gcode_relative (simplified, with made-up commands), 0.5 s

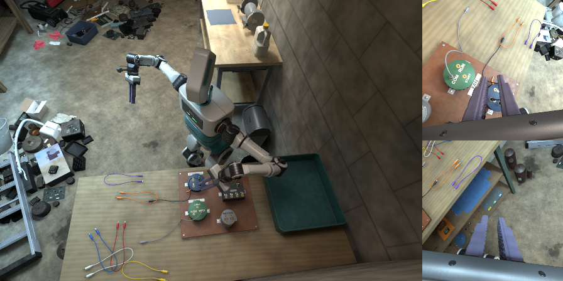R 354 -364 270, 45 36 -82, 1 -91 -40, 20. L 354 365 272, 44 -36 -82, -1 -92 40, 20. Base. Camera 625 666 1411, -37 -37 -86, -77 63 6

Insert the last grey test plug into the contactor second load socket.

T2 G91 G1 X60.7 Y2.2 Z-32.0 A-0.1 B-6.2 C-5.3 S26.1
